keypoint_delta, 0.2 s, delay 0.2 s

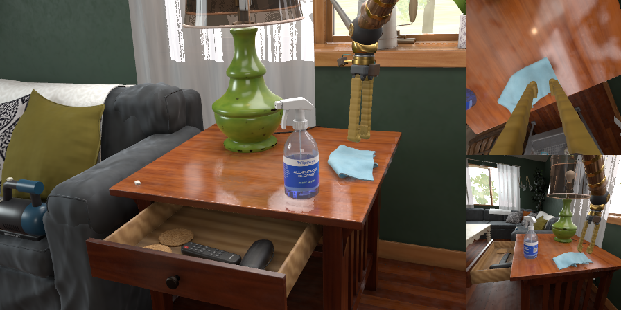R 368 482 1515, -6 100 -7, 70 9 71, 35. Camera 1188, -2 33 94, 100 7 0

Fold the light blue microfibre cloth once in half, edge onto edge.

R495499444493501520504500491
